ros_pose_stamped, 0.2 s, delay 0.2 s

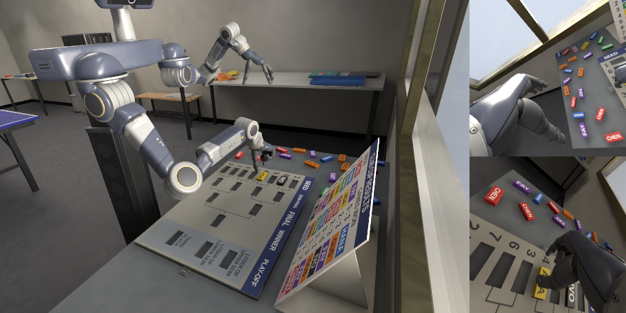R 441 123 36, 0 0 -100, 38 92 0, 28, tips 15 16 125, 15 74 126, 6 43 74, -10 40 66, -22 39 59. L 399 352 336, 0 0 -100, -100 0 0, 96, tips 15 12 123, 21 -106 124, 4 -106 125, -13 -107 122, -28 -104 102. Base. Camera 595 -801 546, -25 86 -44, 97 24 -7
right_pose: {position: {x: 0.4411, y: 0.1226, z: 0.0356}, orientation: {x: -0.195, y: -0.981, z: -0.001, w: 0.001}}
right_gripper: {position: 0.0281}
right_thumb: {thumb_x: 0.0150, thumb_y: 0.0156, thumb_z: 0.1248}
right_index: {index_x: 0.0151, index_y: 0.0740, index_z: 0.1256}
right_middle: {middle_x: 0.0065, middle_y: 0.0435, middle_z: 0.0739}
right_ring: {ring_x: -0.0100, ring_y: 0.0400, ring_z: 0.0661}
right_little: {little_x: -0.0218, little_y: 0.0385, little_z: 0.0592}
left_pose: {position: {x: 0.3988, y: 0.3516, z: 0.3357}, orientation: {x: 0.707, y: -0.707, z: -0.001, w: 0.001}}
left_gripper: {position: 0.0960}
left_thumb: {thumb_x: 0.0150, thumb_y: 0.0120, thumb_z: 0.1231}
left_index: {index_x: 0.0211, index_y: -0.1057, index_z: 0.1242}
left_middle: {middle_x: 0.0040, middle_y: -0.1062, middle_z: 0.1253}
left_ring: {ring_x: -0.0125, ring_y: -0.1069, ring_z: 0.1215}
left_little: {little_x: -0.0281, little_y: -0.1044, little_z: 0.1022}
base: {forward: 0.0000, left: 0.0000, turn_left: 0.000}

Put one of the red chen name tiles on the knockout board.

right_pose: {position: {x: 0.4161, y: 0.2147, z: 0.0351}, orientation: {x: -0.353, y: -0.936, z: -0.002, w: -0.001}}
right_gripper: {position: 0.0210}
right_thumb: {thumb_x: 0.0154, thumb_y: 0.0213, thumb_z: 0.1242}
right_index: {index_x: 0.0154, index_y: 0.0692, index_z: 0.1250}
right_middle: {middle_x: 0.0065, middle_y: 0.0436, middle_z: 0.0741}
right_ring: {ring_x: -0.0101, ring_y: 0.0400, ring_z: 0.0653}
right_little: {little_x: -0.0216, little_y: 0.0386, little_z: 0.0593}
left_pose: {position: {x: 0.3989, y: 0.3520, z: 0.3354}, orientation: {x: 0.707, y: -0.707, z: -0.001, w: 0.000}}
